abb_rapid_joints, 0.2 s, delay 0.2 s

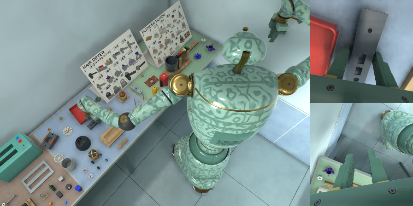R joints 134 59 -94 113 -113 135 -82, 399 -278 1162, 0 0 -100, -100 1 0, 25. L joints 129 128 -117 67 104 -98 -66, 71 749 815, 0 -1 -100, -65 -76 1, 41. Torso joints 295. Base. Camera -517 327 2029, 50 4 -86, 1 -100 -4
T_ROB_R: MoveAbsJ [133.6,59.1,-94.0,113.2,-112.9,134.7,-82.2], vmax, fine, tool0;
T_ROB_R: g_MoveTo 25.1;
T_ROB_L: MoveAbsJ [129.2,128.2,-116.8,67.2,104.4,-98.2,-65.8], vmax, fine, tool0;
T_ROB_L: g_MoveTo 41.1;
Set_torso [295.0];
Set_base [0.0,0.0,0.0];

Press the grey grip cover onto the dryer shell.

T_ROB_L: g_MoveTo 23.1;
Set_base [-0.1,0.0,0.0];
